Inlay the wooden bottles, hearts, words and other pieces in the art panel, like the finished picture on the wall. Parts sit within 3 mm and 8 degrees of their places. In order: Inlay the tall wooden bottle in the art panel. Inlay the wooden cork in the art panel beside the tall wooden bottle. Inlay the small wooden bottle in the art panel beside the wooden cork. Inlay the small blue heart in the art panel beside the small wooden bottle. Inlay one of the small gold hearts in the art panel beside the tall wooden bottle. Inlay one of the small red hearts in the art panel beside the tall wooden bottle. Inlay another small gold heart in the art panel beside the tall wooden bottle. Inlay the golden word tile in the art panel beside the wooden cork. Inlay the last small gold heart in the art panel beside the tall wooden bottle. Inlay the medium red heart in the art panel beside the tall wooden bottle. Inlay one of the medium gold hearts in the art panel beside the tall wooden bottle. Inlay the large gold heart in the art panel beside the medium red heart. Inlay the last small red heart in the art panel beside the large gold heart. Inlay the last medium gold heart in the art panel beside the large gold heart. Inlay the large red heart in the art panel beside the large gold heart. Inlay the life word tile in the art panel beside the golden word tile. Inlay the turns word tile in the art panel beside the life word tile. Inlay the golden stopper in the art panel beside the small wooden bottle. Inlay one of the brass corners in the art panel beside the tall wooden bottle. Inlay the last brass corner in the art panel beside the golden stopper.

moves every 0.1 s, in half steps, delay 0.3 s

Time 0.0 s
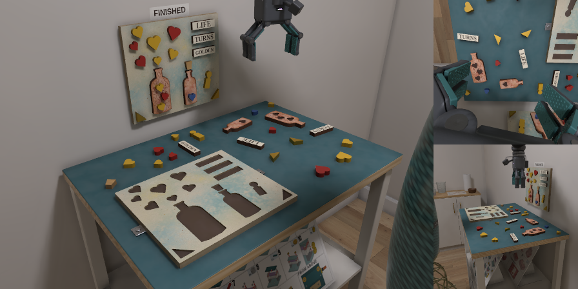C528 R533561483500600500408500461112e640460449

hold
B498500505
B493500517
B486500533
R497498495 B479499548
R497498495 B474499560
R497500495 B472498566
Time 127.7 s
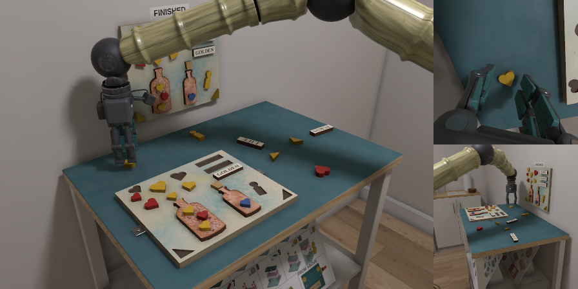C528 R441610445500600499514499401042e557520444

R502504501500500500477
hold
hold
hold
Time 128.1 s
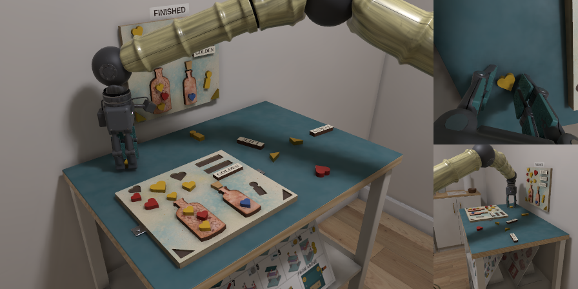C528 R441613445500600499513499401038e556521445

R500498500
R500488500
R500476500
R501466496500496500500
R503460490500490500500
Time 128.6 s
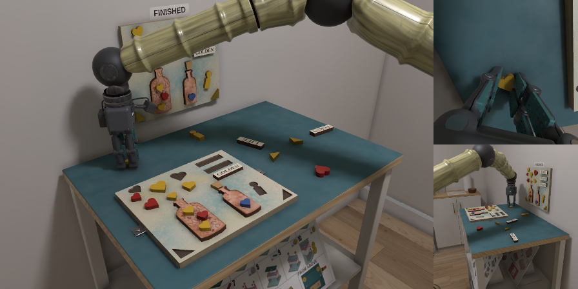C528 R441613445500600499513499401024e557521445

R507464477500476500500
R513472466500462500500
R514482462500448500500e514488509
R514490462500436500500e512498514
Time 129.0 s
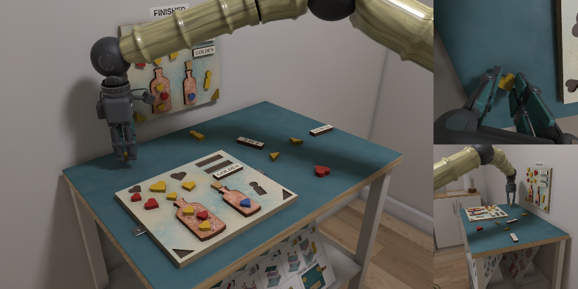C528 R442605443500600499519499402024e558516444

R513498464500432500500e510500514
R514498462500432500500e508500513
R514500460500432500500e507502513
R514500462498432499500e507504513
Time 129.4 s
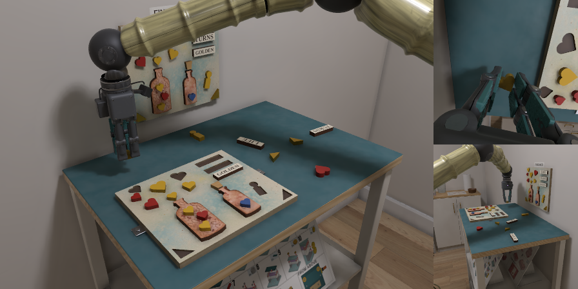C528 R444602436500600500553500415024e560515446

R514500462498432499500e504508514
R514500462500432500500e504508514
R514502460500432500500e503510511
R514502460500434500500e503510511
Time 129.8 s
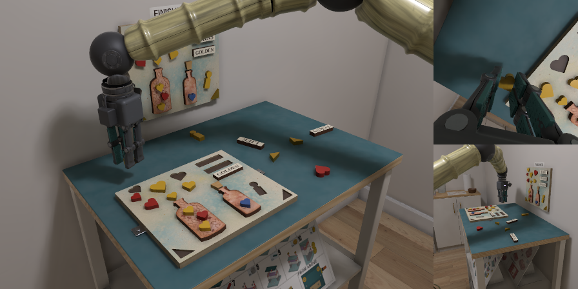C528 R447602427500600500588500453024e562515448

R514506462500442500500e501510509
R513510464498454499500e498508506
R508516475498472499500e497510503
R504518487500486500500e497510503
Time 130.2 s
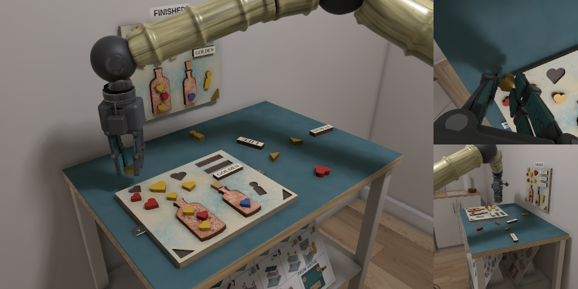C528 R450602419500600500600500503024e563517451

R502516494
R501510498
hold
R500502500
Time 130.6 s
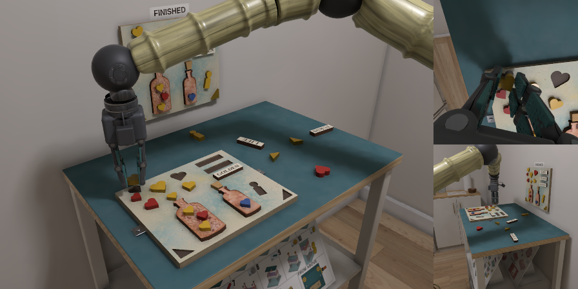C528 R452606413500600499596500527024e563519452

hold
hold
R502504501
R502508501
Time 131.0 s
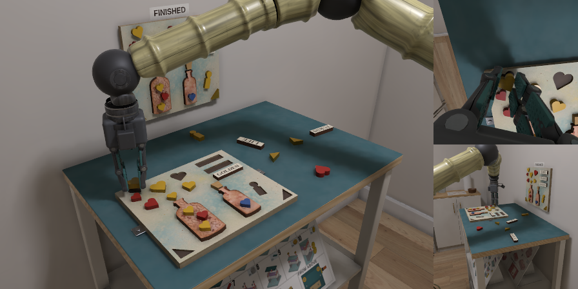C528 R452607413500600499596500528024e562519452

R500512500
R500512500
R500512500
R500512500
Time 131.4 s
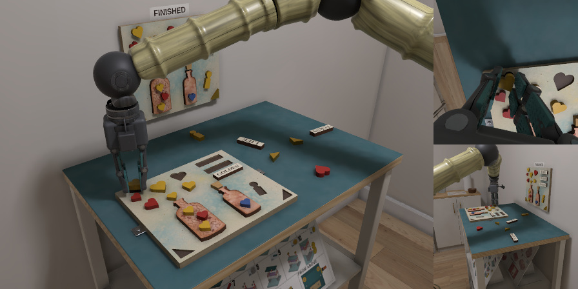C528 R452608413500600499596500527024e562519452

hold
hold
R500502500500500500510
R500502500500500500507
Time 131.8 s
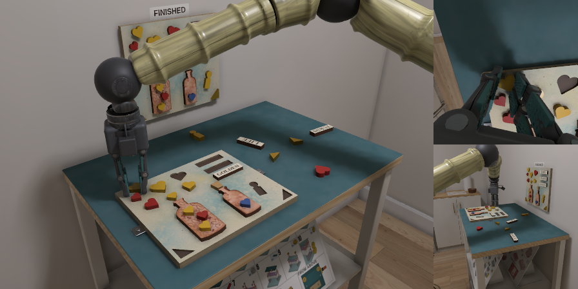C528 R452611413500600499596500527024e562521452

hold
hold
R501498498
R501488498
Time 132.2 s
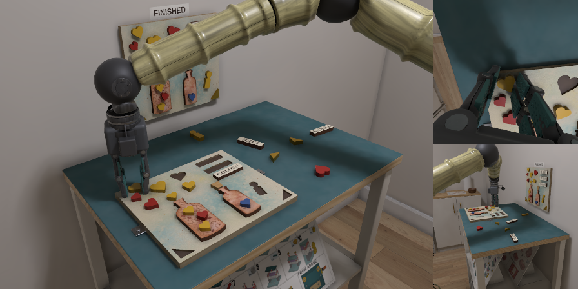C528 R452611413500600499596500527031e562521452

R502478501
R504474501500504500500
R510474501500508500523
R530478505500522500500e527474515
R553482510500538500500e543462524
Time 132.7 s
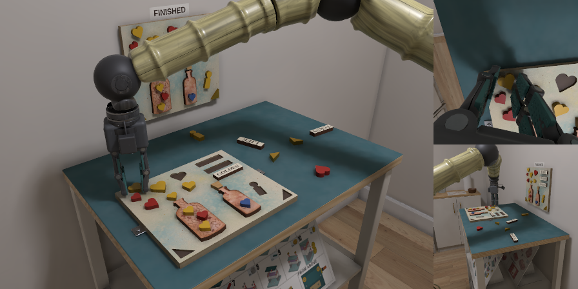C528 R452609413500600499596500527031e562519452

R579490516500550500500e561446527
R597492519500556500500e573438529
R603496519500556500500e577438528
R605498520498556499500e577440522
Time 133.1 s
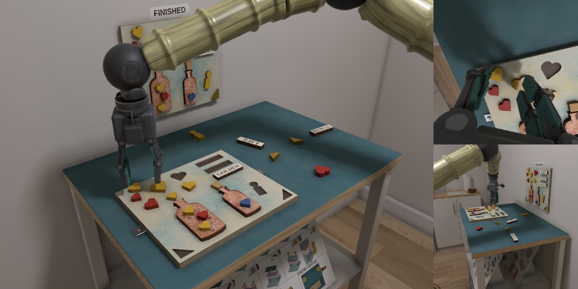C528 R459604414500600500599500511054e568513454

R603498519499556497500e575442515
R603498519501556498500e575442509
R605500520501558498500
R605500520499558497500
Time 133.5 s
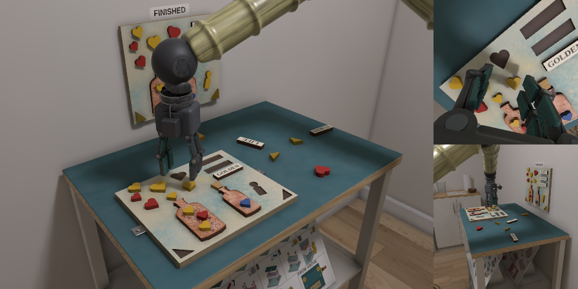C528 R481603419499600500595501468054e585499460

R605498520499558497500
R604498522499556497500e578450493
R603498519501556498500e578454491
R602500521501556498500e578452484
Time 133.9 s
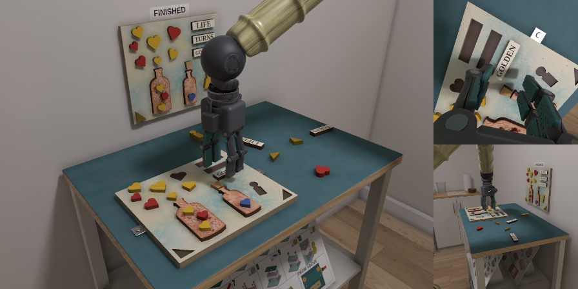C528 R504603423499600500572501431054e602486461

R603500519501556498500e578452478
R603500519499558497500e577454474
R603500519499558497500e577456469
R600502521501556498500e573458466
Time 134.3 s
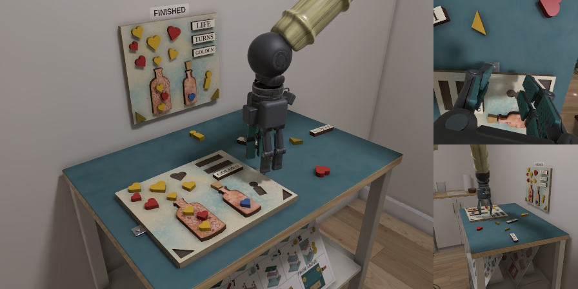C528 R527603427499600500536500407054e620475458

R585506518501550498500
R563508513501542498500
R537514507501528498500
R516518503501514498500
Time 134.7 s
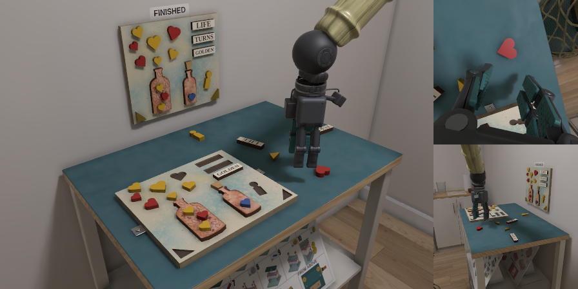C528 R550604431499600500493500400054e637465451

R504516501
R500512500
R500506500
hold
